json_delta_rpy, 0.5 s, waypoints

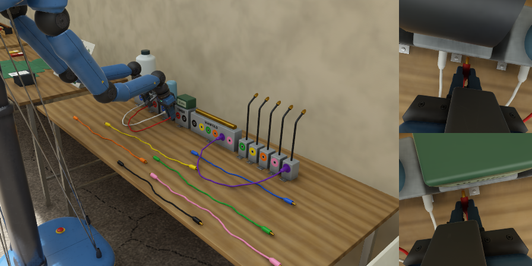R 650 -106 61, 34 0 -94, 0 -100 0, 14. L 650 103 62, 34 0 -94, 0 -100 0, 14. Base. Camera -424 -1583 822, 59 69 -43, 76 -65 0

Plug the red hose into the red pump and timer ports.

{"right": {"position": {"x": 33.8, "y": -0.1, "z": 1.3}, "rotation": {"roll": 0.3, "pitch": -1.2, "yaw": -0.4}, "grip": 0.00}, "left": {"position": {"x": 34.4, "y": 0.4, "z": 0.5}, "rotation": {"roll": -0.2, "pitch": -1.2, "yaw": 0.0}, "grip": 0.00}, "base": {"forward": -1.4, "left": 0.0, "turn_left": 0.0}}
